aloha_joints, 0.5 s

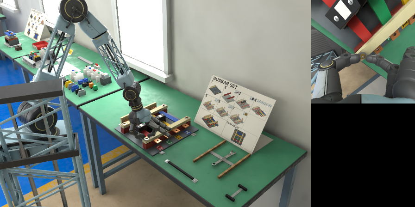R joints 58 26 -27 135 29 12 -1, 101 -498 74, -7 -19 -98, -32 -92 20, 13, tips 0 -19 157, 30 121 160, 0 17 160, -30 124 158. Torso joints 480. Base. Camera -1273 -256 1066, 85 -18 -49, -23 -97 -4
[1.016, 0.460, -0.475, 2.354, 0.513, 0.216, -0.017, 0.09, 0.000, -0.019, 0.157, 0.030, 0.121, 0.160, 0.000, 0.017, 0.160, -0.030, 0.124, 0.158, 0.480, 0.000, 0.000, 0.000]

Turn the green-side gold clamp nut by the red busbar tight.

[1.299, 0.420, -0.234, 2.367, 0.677, 0.205, -0.813, 0.09, 0.000, -0.020, 0.158, 0.030, 0.126, 0.156, 0.000, 0.017, 0.160, -0.030, 0.124, 0.157, 0.480, 0.000, 0.000, 0.000]
